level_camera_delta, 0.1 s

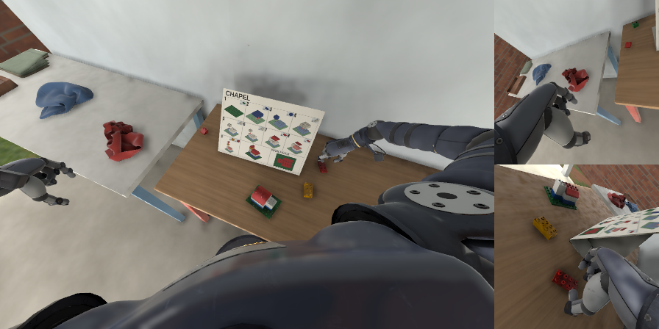R 373 658 391, 0 100 -1, -100 0 -3, 27, tips 17 18 107, 16 76 107, 6 44 75, -10 40 66, -22 39 60. L -455 388 157, -1 100 0, 29 0 -96, 40, tips 15 -9 124, 15 -84 126, 6 -43 74, -10 -40 66, -21 -39 59. Base. Head -17 60. Camera 706, 0 87 50, 100 0 0

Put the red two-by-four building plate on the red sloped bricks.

R498502501500499499500t500500500i500500500m500500500r500500500l500500500 L500500499500500500501t500500500i500500500m500500500r500500500l500500499 B500500500 E501500
